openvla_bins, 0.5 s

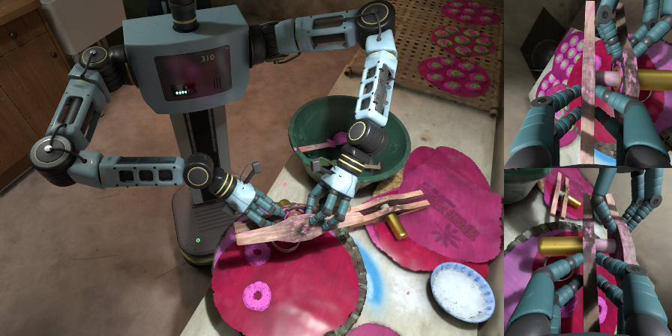R 55 120 789, 80 52 31, 19 27 -94, 10, tips 19 -11 130, 19 15 131, -19 15 131, -19 -11 130. L 154 122 751, -47 87 17, -22 -30 93, 10, tips 19 14 129, 19 -13 130, -19 -13 131, -19 14 130. Camera 917, -1 -63 -78

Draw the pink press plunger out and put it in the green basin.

128 128 128 128 128 128 0 128 128 128 128 128 128 128 128 128 128 128 128 131 136 100 124 130 127 0 128 128 128 128 128 128 128 128 128 128 128 129
